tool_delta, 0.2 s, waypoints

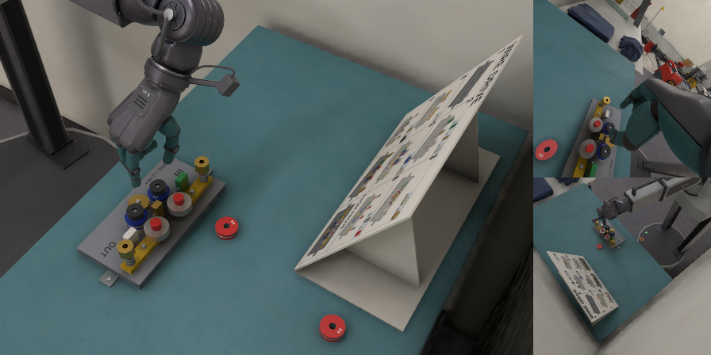R -163 717 605, 0 100 0, -71 0 -70, 24, tips 14 18 121, 16 78 123, 7 35 81, -8 30 72, -18 31 65. Base. Camera 890, 1 77 63, 100 -1 0

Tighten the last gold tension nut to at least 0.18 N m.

R489454491500499500501t500499500i499499500m500502506r499501503l500501502 B500500500
